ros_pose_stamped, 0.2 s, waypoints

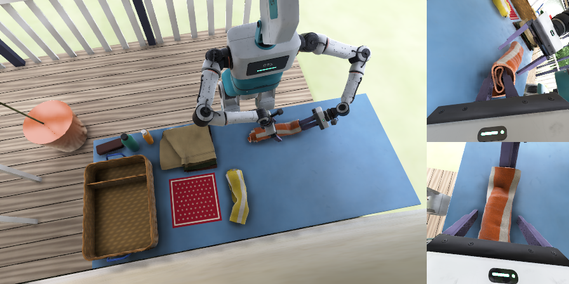R 360 52 29, 2 50 -87, 100 -5 0, 115. L 374 164 33, -1 -85 -53, -51 -45 73, 25. Base. Camera 850 -400 1296, -37 6 -93, 22 98 -3
right_pose: {position: {x: 0.3597, y: 0.0516, z: 0.0291}, orientation: {x: -0.699, y: -0.667, z: -0.185, w: 0.178}}
right_gripper: {position: 0.1149}
left_pose: {position: {x: 0.3743, y: 0.1641, z: 0.0331}, orientation: {x: 0.843, y: -0.233, z: 0.123, w: 0.469}}
left_gripper: {position: 0.0255}
base: {forward: 0.0000, left: 0.0000, turn_left: 0.000}

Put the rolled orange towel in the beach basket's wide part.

right_pose: {position: {x: 0.3586, y: 0.0538, z: 0.0210}, orientation: {x: -0.699, y: -0.667, z: -0.186, w: 0.178}}
left_pose: {position: {x: 0.3742, y: 0.1641, z: 0.0328}, orientation: {x: 0.843, y: -0.234, z: 0.122, w: 0.469}}
